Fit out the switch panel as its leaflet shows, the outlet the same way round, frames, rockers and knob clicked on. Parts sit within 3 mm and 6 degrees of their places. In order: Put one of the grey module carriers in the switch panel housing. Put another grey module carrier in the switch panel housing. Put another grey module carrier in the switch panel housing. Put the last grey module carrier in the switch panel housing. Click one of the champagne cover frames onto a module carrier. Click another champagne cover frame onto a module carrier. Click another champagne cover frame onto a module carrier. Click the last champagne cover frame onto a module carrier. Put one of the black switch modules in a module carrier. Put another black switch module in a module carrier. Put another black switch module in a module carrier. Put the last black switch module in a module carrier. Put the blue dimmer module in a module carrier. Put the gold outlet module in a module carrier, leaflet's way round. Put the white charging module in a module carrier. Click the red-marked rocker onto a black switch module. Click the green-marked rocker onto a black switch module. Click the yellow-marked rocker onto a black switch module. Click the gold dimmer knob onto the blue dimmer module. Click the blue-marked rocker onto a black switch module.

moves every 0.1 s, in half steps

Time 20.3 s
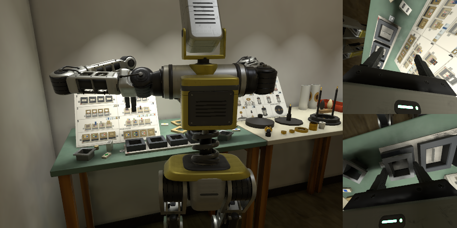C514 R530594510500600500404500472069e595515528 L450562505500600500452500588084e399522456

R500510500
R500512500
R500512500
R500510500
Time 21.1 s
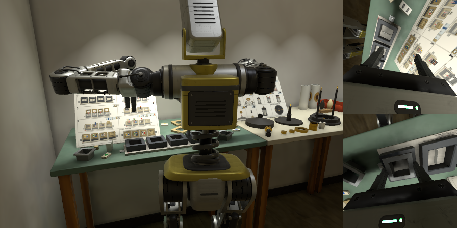C514 R530597510500600500404500472069e595517528 L450562505500600500452500588084e399522456

R500500500500500498508
hold
R498494500
R500482500
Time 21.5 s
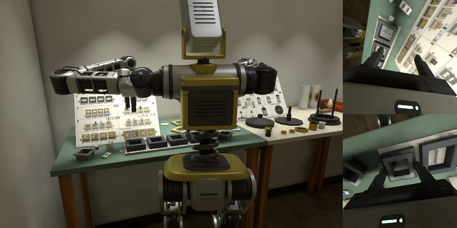C514 R530596510501600500404501473077e594517528 L450562505500600500452500588084e399522456

R514480503500494500500
R532484506500486500507
R555490514500474500500
R581494520500462500500e586484474
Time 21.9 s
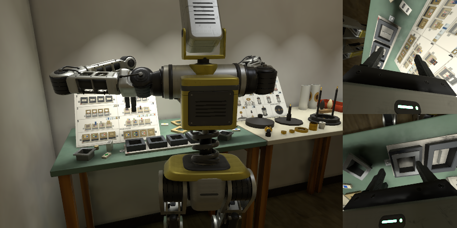C514 R536593511500600500408501462084e603514526 L450562505500600500452500588084e399522456

R599498523500454500500e607484460
R606500526500450500500e608490448
R601500523500452500500e599494441
R587500520500458500500
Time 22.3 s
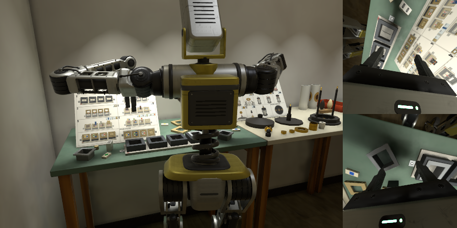C514 R559592517500600500427500432084e626511516 L450562505500600500452500588084e399522456

R561506514500470498500
R535508511500482498500
R516506505500490498500
R506502502
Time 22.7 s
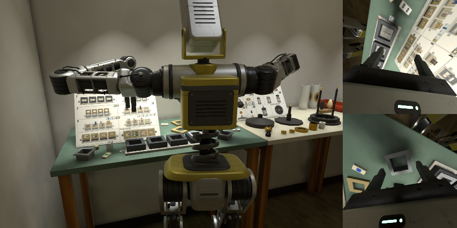C514 R568594519500600500439500421084e634512509 L450562505500600500452500588084e399522456

hold
hold
hold
R500512500500502500500
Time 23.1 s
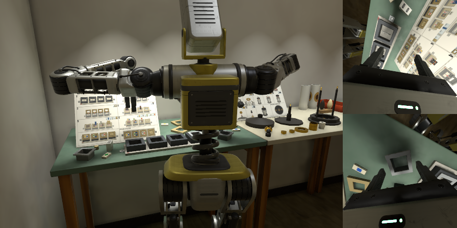C514 R568594519500600500439501421084e634512509 L450562505500600500452500588084e399522456

R500526500
R500530500
R500526500
R500514500
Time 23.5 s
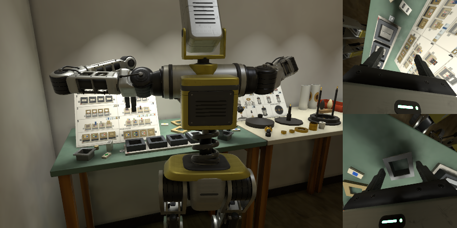C514 R568600519500600500439500421084e633516511 L450562505500600500452500588084e399522456

R500504500500500502474
hold
hold
hold
R500498500
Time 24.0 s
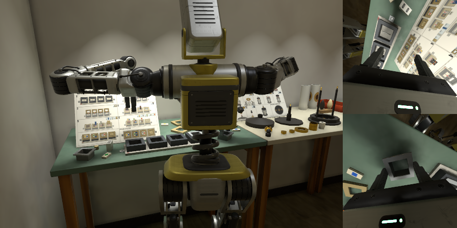C514 R568600519500600500439500421069e634516510 L450562505500600500452500588084e399522456

R500486500
R498470500
R492446497500502500500
R480428495500506500500
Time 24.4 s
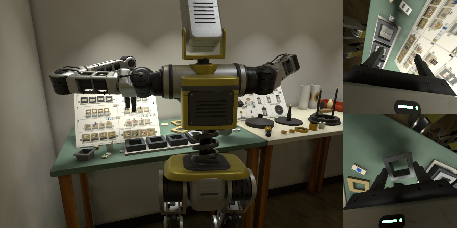C514 R567591519499600500437500422069e634513509 L450562505500600500452500588084e399522456

R449438488500514500500e462458523
R417460480498524498500e422464553
R396480474498530498500e395478565
R386494472500532500500e381490562
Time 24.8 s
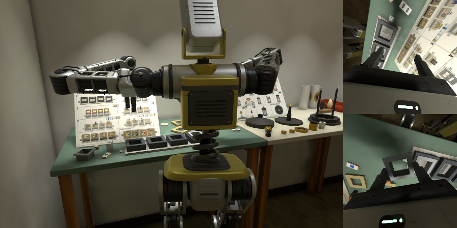C514 R548583514501600500424501435069e619505518 L450562505500600500452500588084e399522456

R382500469500534502500e374494549
R380500469500534502500e373498537
R380500469500534502500e370500523
R382500471500534502500
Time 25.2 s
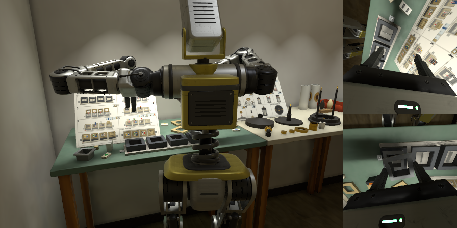C514 R525583508501600500411501454069e590504527 L450562505500600500452500588084e399522456

R394506474500530502500
R409510479500524502500
R443518488500516502500
R474520494502508502500
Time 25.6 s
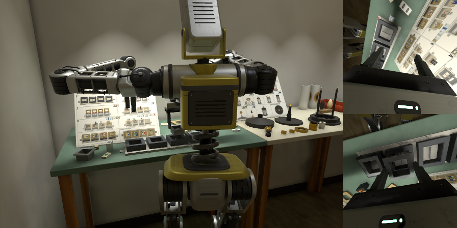C514 R505586503501600500404500471069e570507526 L450562505500600500452500588084e399522456

R492514499
hold
hold
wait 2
R500502500
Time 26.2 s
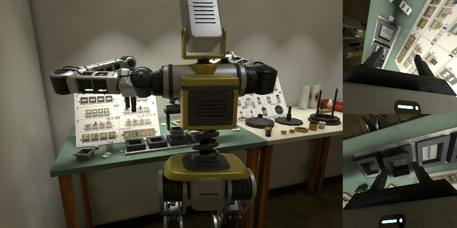C514 R505587503500600500404500472069e569508526 L450562505500600500452500588084e399522456

R500508500
R502512500
R502510500
R500510500
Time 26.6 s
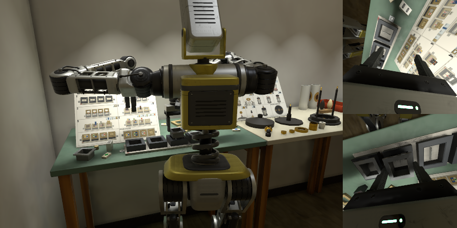C514 R505589503500600500404500472069e569509526 L450562505500600500452500588084e399522456

R500512500
R500512500
R500510500
R500510500
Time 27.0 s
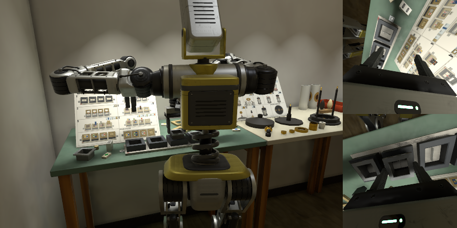C514 R505592503500600500404500472069e568511526 L450562505500600500452500588084e399522456

R500510500
R500512500
R500512500
R500510500
